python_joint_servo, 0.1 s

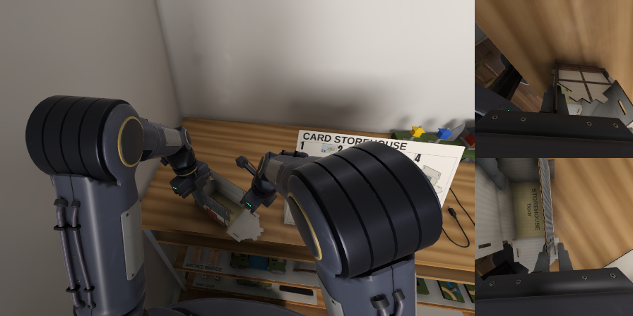R joints -65 45 -49 110 40 36 114, 429 9 61, 17 24 -96, 85 -52 3, 14. L joints -33 36 -41 103 19 59 44, 421 162 60, -16 -25 -96, 85 -53 -1, 2. Torso joints 519. Base. Camera 53 10 654, 69 7 -72, 11 -99 0
right.servo_j([-1.127, 0.791, -0.854, 1.920, 0.698, 0.634, 1.997])
right.gripper.move(0.014)
left.servo_j([-0.568, 0.622, -0.718, 1.798, 0.330, 1.038, 0.766])
left.gripper.move(0.002)
torso.move(0.519)
base.move(0.000, 0.000, 0.000)

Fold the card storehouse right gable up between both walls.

right.servo_j([-1.206, 0.772, -0.920, 1.992, 0.662, 0.657, 2.068])
right.gripper.move(0.000)
left.servo_j([-0.543, 0.632, -0.708, 1.771, 0.331, 1.064, 0.740])
left.gripper.move(0.000)
